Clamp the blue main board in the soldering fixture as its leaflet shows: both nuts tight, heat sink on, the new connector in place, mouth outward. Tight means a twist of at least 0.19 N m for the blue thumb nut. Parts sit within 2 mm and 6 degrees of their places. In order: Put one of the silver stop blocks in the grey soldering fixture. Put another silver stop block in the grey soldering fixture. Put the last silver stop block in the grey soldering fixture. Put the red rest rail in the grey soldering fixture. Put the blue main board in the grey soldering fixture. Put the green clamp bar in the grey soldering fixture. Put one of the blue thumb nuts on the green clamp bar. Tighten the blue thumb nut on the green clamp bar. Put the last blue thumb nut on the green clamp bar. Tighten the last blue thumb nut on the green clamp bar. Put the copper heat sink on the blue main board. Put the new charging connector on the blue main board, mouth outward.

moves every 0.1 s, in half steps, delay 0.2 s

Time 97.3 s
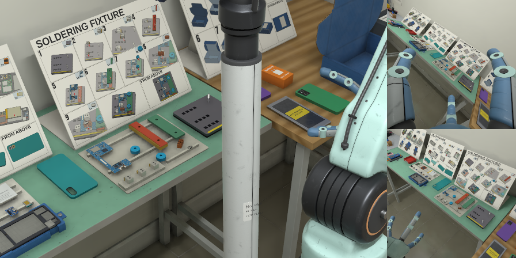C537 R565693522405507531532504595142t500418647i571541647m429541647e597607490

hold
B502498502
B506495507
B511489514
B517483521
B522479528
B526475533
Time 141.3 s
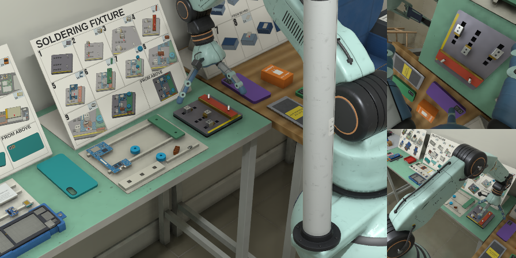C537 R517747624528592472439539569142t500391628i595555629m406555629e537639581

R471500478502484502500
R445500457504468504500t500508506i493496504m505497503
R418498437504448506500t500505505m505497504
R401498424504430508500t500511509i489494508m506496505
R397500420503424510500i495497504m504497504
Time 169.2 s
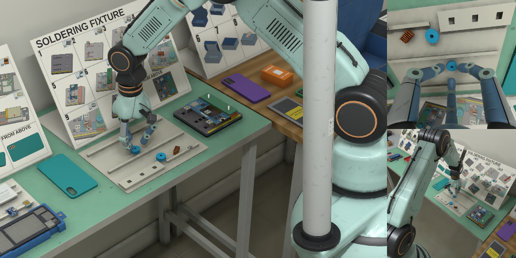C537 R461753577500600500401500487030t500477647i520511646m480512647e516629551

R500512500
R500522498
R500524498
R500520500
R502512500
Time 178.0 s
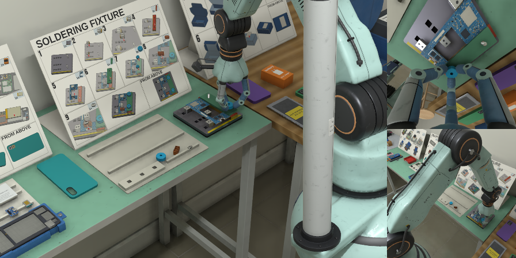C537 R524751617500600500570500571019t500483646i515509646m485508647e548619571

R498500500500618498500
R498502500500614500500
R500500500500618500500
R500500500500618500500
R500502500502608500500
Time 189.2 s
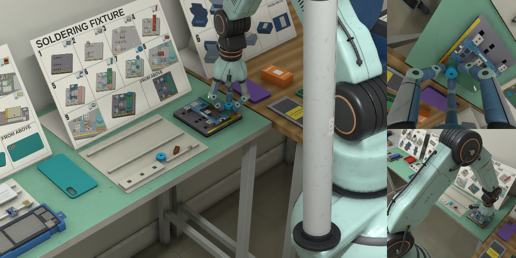C537 R524751617500600500408500539028t500478647i520511647m481511647e547619571

R500500500500384500500
R500500500500384500500
R500500500498384500500
R500500500498384500500
R500500500500384500500
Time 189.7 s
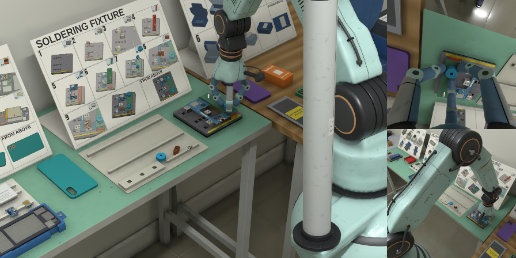C537 R524751617500600500424500435028t500478647i520511647m481511647e547619571

R500500500500384502500
R500500500500382502500
R500500500500410500500t500505500i495497500m504497500
R500500500500458500500
Rt500505500i495497500m504497500
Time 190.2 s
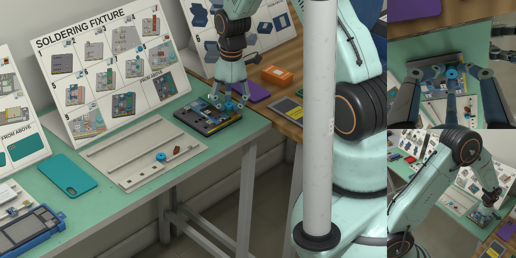C537 R524751617500600500516500401027t500479647i519511647m481511647e547619571

Rt500500499i499500499m505498500
Rt500503499i495497498m504498498
Rt500506497i491495495m508496495
Rt500507497
Ri491495496
hold
R500500500500526500500t500505498
R500500500500572500500
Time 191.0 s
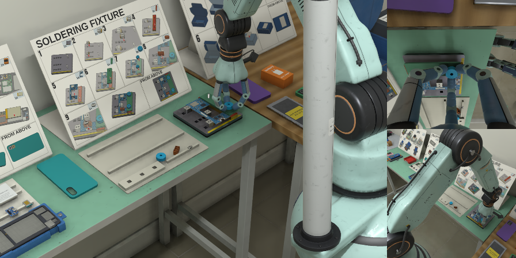C537 R524751617500600500521500402019t500482646i516509647m484509646e548619572

R500500500500604500500
R500498500500616498500
R500498500500616498500t500507497i489494495m508494496
R500500500500618500500t500508497i488494494m510493495
R500500500500618500500
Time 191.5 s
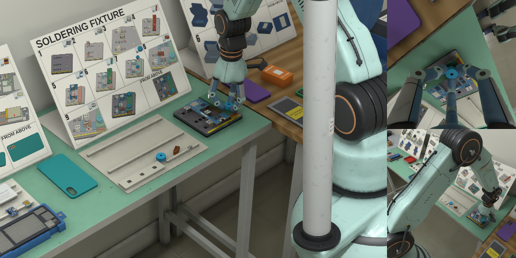C537 R524751617500600500444500417020t500482646i516509647m485509646e547619572

R500500500500618500500
R498500500500618500500
R500498500500618500500
R500500500500616498500
R500500500500616498500
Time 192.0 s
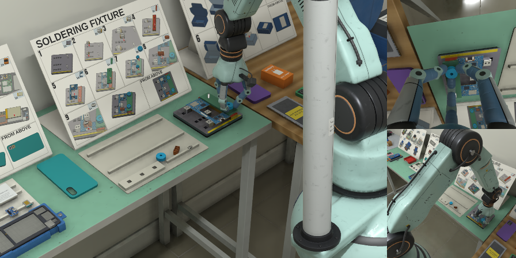C537 R524751617500600500401500514019t500482646i516508647m485508646e548619572

R500500500500616500500
R500500500500616500500
R500500500500618500500
R498500500502618500500
R500498500502618500500
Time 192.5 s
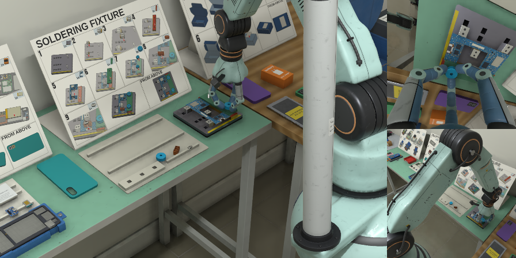C537 R524752617500600500478500598019t500482646i516508646m485509646e547619572

R500500500500616500500
R500500500500616500500
R500500500500616500500
R500500500500616500500
R500500500500618500500
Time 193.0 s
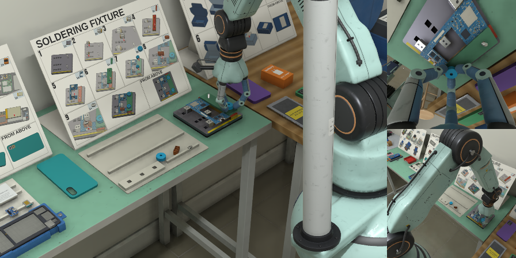C537 R524752617500600500570500571019t500482646i515508646m484509646e547619572

R500500500500616498500
R500500500500614498500
R500500500500616500500
R500500500500618500500
R500500500500590500500
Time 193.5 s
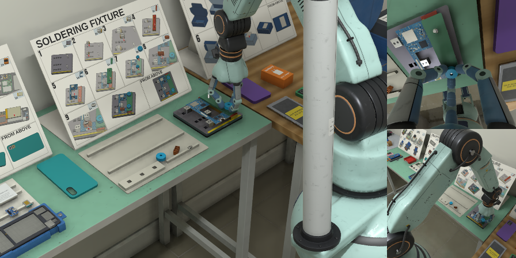C537 R524752617500600500595500469019t500482646i515509646m484509646e548619572

R498500500500544500500
Rt500507497i491495496m508494496
Rt500506497i492496496m506495497
Rm507494497
Rt500503498i495498498m503497498
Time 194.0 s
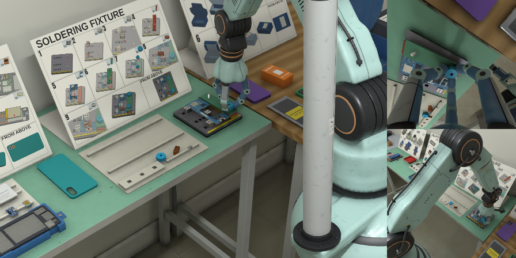C537 R523752617500600500567500425019t500483646i516509647m484509646e548619572

R500500500t500500501i499500500m501500500
Rt500498500i502501500m498501500
Rt500496500i503502500m497502500
R500500500
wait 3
R500500500500474500500
R500500500500426500500
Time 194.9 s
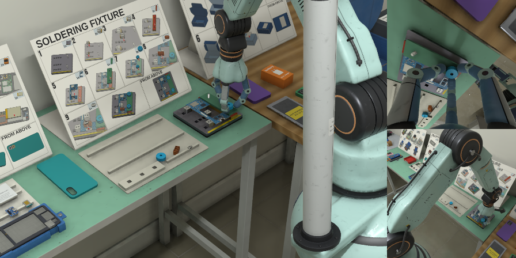C537 R523752617500600500567500426028t500478646i519511647m481511646e548619572

R500500500500394500500
R500500500500386500500
R500500500500386500500
R500500500500386500500
R500500500500382502500
